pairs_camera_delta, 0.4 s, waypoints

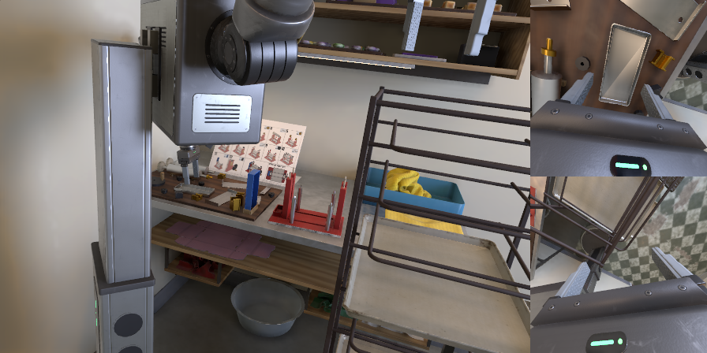R 268 -204 604, -10 94 32, 45 33 -83, 110. L -295 5 1568, 5 96 29, -22 30 -93, 85. Base. Camera 1423, 10 -94 -32

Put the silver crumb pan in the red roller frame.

R: position x=+0 y=+0 z=+0 | L: position x=+11 y=+11 z=-3 rotation rx=-0.1 ry=+0.1 rz=+0.0 | base forward=+0 left=+0 turn_left=+0.0
